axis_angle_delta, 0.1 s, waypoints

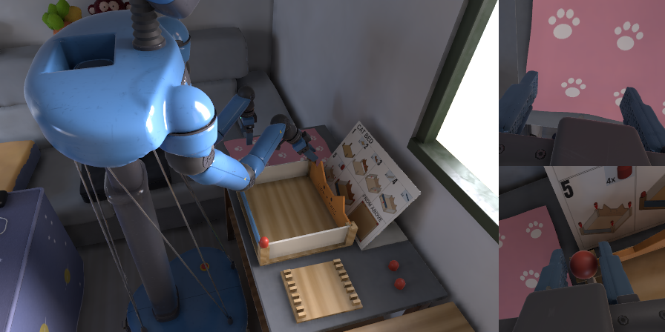R 600 165 131, 66 -12 -74, -18 -98 0, 38. L 378 427 80, 0 0 -100, 0 -100 0, 94. Base. Camera 55 -867 1082, 19 72 -67, 97 -25 0

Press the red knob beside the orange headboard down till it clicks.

right position: 0.0 0.0 2.2; rotation: -0.02 0.03 1.00 0.5
left position: 0.0 0.0 0.0
base: 0.0 0.0 0.0
